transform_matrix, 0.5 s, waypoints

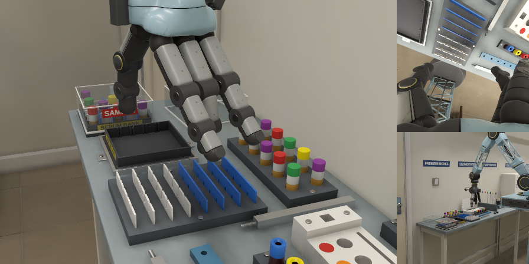R 605 -41 160, -1 0 -100, 32 -95 -1, 136, tips 0 -80 176, 30 122 160, 0 79 178, -30 122 160. Camera 439 -536 370, 36 84 -41, 92 -39 1
matrix: 0.946 0.325 -0.007 0.605 0.325 -0.946 0.004 -0.041 -0.005 -0.006 -1.000 0.160; gripper: 0.136; thumb: 0.000 -0.080 0.176; index: 0.030 0.122 0.160; middle: 0.000 0.079 0.178; ring: -0.030 0.122 0.160

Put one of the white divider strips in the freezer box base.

matrix: 0.999 -0.042 -0.008 0.611 -0.042 -0.999 0.004 -0.003 -0.008 -0.004 -1.000 0.132; thumb: 0.000 -0.081 0.176; index: 0.030 0.125 0.156; ring: -0.030 0.125 0.156
